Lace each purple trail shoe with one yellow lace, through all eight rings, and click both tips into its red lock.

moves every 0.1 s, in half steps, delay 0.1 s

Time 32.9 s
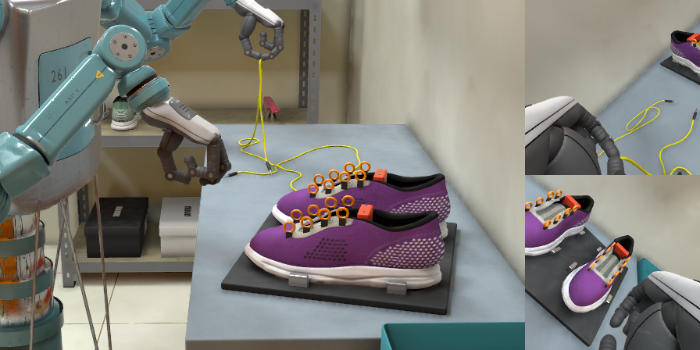C518 R480600556500600500597500474004t518533606i518561608m506543574e409591522 L506579700495598480403500524000t518462607i519450608m507455563e440577754

L503452497498518500500
L501478498
L500496500500502500500
hold
hold
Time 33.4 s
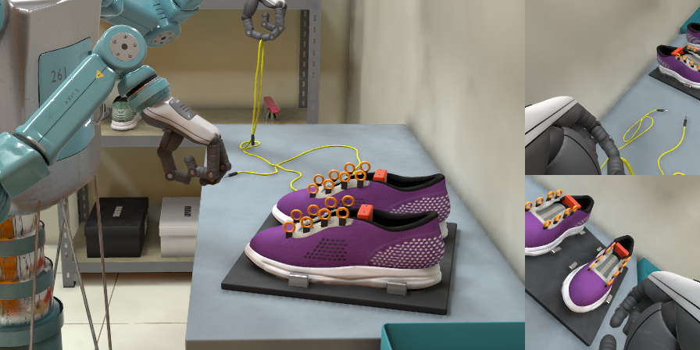C518 R480600556500600500597500474004t518533606i518561608m506543574e409591522 L506571700492598481406499534000t518462607i519450608m507455563e445568756

hold
hold
hold
hold
hold
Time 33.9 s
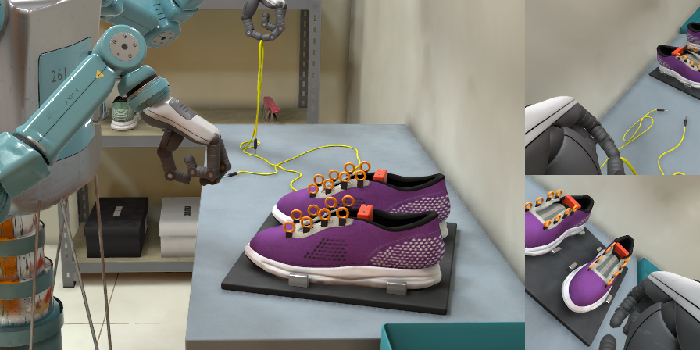C518 R480600556500600500597500474004t518533606i518561608m506543574e409591522 L506571700493598481406500534000t518462607i519450608m507455563e445569756

hold
hold
hold
hold
hold
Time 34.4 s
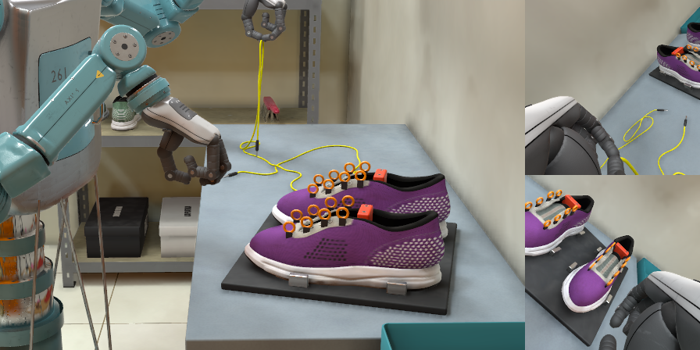C518 R480600556500600500597500474004t518533606i518561608m506543574e409591522 L506571700493598481406500534000t518462607i519450608m507455563e445569756

hold
hold
hold
hold
hold
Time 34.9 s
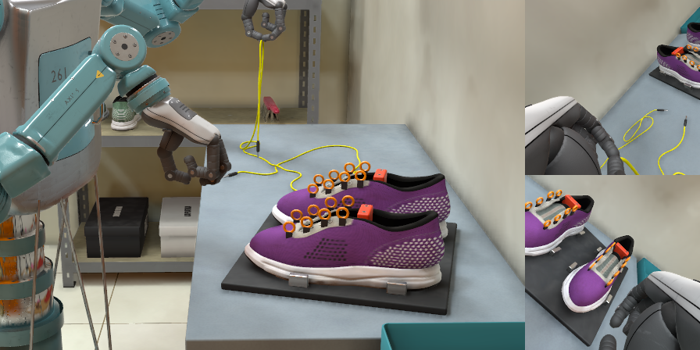C518 R480600556500600500597500474004t518533606i518561608m506543574e409591522 L506571700493598481406500534000t518462607i519450608m507455563e445569756

hold
hold
hold
hold
hold
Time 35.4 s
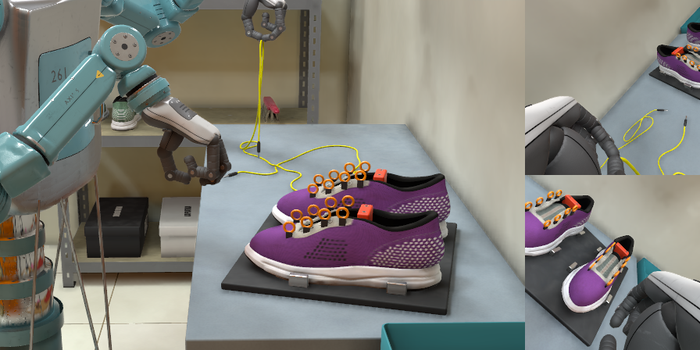C518 R480600556500600500597500474004t518533606i518561608m506543574e409591522 L506571700493598481406500534000t518462607i519450608m507455563e445569756

hold
hold
hold
hold
hold
